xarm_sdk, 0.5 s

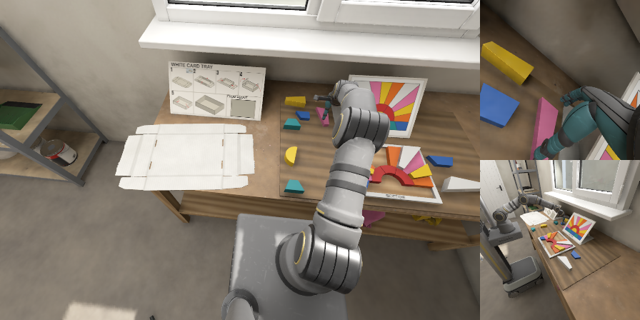R 675 -147 56, 0 0 -100, 96 -29 0, 81, tips 12 -11 103, 18 89 104, 4 89 105. Base. Camera 7 165 692, 51 5 -86, 10 -100 0
arm.set_servo_cartesian([674.6, -147.2, 56.0, -180.0, 0.0, 73.0])
arm.set_gripper_position(850)
arm.move_thumb(12.4, -10.7, 103.0)
arm.move_index(17.6, 89.0, 104.2)
arm.move_middle(3.5, 89.3, 105.2)
base.move(0.0, 0.0, 0.0)

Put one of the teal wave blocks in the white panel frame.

arm.set_servo_cartesian([675.4, -147.8, 24.3, -180.0, 0.1, 73.2])
arm.move_thumb(12.4, -10.9, 102.9)
arm.move_index(17.5, 89.1, 104.7)
arm.move_middle(3.6, 89.5, 105.2)
base.move(0.0, 0.2, 0.0)
